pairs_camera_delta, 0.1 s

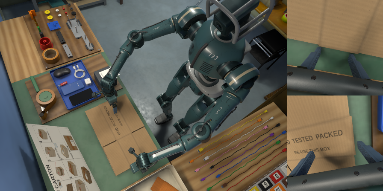R -203 58 1354, -3 60 80, -51 -69 51, 110. L -25 402 1218, -13 44 89, 87 -38 32, 70. Base. Camera 1268, 11 -48 -87

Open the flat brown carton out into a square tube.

R: position x=+0 y=+11 z=+10 rotation rx=+0.1 ry=+0.1 rz=+0.0 | L: position x=-2 y=-3 z=-1 rotation rx=+6.8 ry=-2.9 rz=+2.4 grip=+1 | base forward=+0 left=+0 turn_left=+0.0
